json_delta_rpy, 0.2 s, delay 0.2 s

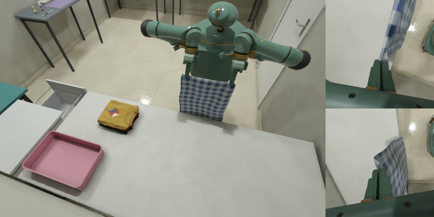R 460 -121 350, 33 -1 -94, -94 -1 -33, 2. L 460 117 356, 33 0 -94, -94 -1 -33, 2. Base. Camera 1186 -1 964, -59 -22 -78, -31 95 -3

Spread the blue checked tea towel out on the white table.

{"right": {"position": {"x": 19.7, "y": 0.5, "z": -6.0}, "rotation": {"roll": 0.3, "pitch": -0.3, "yaw": 0.0}, "grip": 0.00}, "left": {"position": {"x": 19.6, "y": 0.1, "z": -6.1}, "rotation": {"roll": 0.4, "pitch": -0.3, "yaw": 0.0}, "grip": 0.00}}
